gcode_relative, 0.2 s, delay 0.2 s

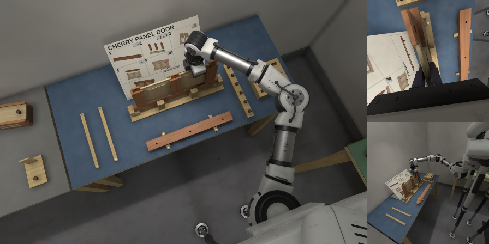R 830 9 219, 0 0 -100, -100 -1 0, 14. Base. Camera 371 227 1228, 26 -10 -96, -35 -94 0

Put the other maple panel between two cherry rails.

G91 G1 X0.0 Y0.7 Z0.6 A0.0 B0.0 C0.0 S0.0
